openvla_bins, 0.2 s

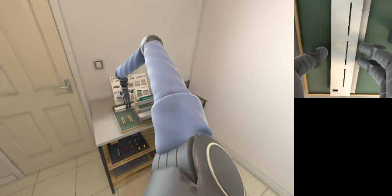R -207 74 1139, 2 89 45, 46 39 -79, 58, tips 0 -41 177, 15 40 178, -15 40 178. Base. Head -62 28. Camera 654, 0 -88 -48

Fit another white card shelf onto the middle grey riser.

128 128 128 128 128 128 84 128 132 127 128 125 128 128 125 128 128 128 128 128 128
